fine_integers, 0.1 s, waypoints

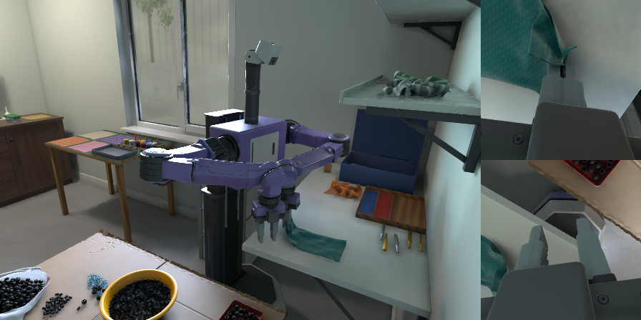R 380 -306 112, 0 0 -100, -54 -84 0, 33. L 330 -109 55, 9 3 -100, -96 -26 -9, 3. Base. Camera 842 -967 651, -62 71 -33, 75 67 2
37986,-30638,11164,-30098,8867,-57,3296,32970,-10878,5508,-24367,18614,-850,332,0,0,0

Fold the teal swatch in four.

38003,-30649,11060,-30115,8831,-55,3296,35394,-10429,8027,-24260,18351,-1089,543,12,0,-1
